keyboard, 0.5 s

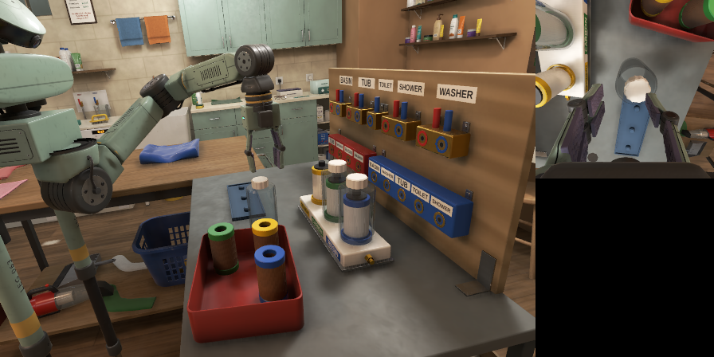R -27 248 774, 1 100 1, -95 1 -31, 58. Base. Camera 435, -3 35 94, 100 9 0

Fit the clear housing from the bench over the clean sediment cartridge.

> a15 f9 s5 e1
